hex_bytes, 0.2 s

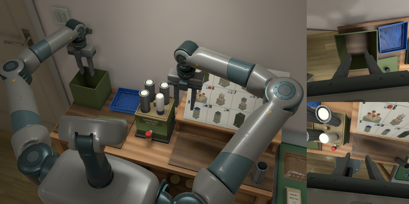R 90 882 823, 0 100 0, 95 0 -31, 52. L -378 977 1161, 1 100 0, 96 -1 -29, 46. Base. Camera 1175, -3 72 69, 100 4 0

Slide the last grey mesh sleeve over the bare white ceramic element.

77AA398CE800800800983800800800800800800A46800800800
